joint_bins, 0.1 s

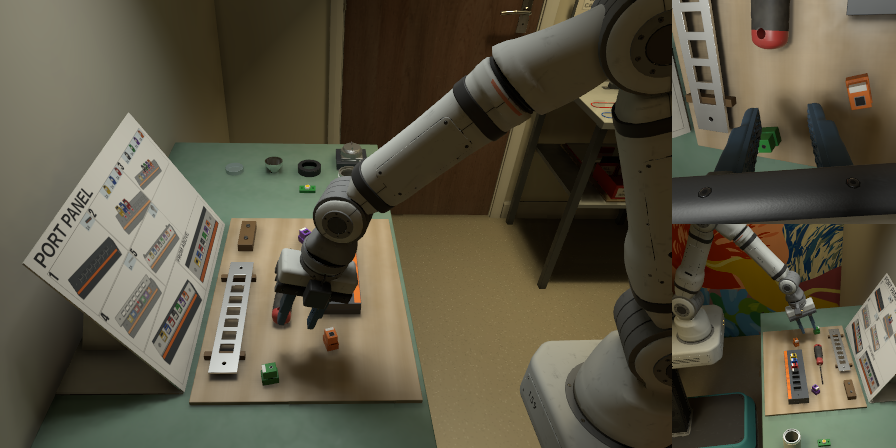R joints 16 18 120 5 24 68, 544 -128 84, 29 -5 -95, -96 -5 -29, 37. Torso joints 461. Base. Camera 529 409 674, -6 -80 -60, -100 5 3

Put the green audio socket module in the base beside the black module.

120 128 130 120 120 142 85 128 128 128 128
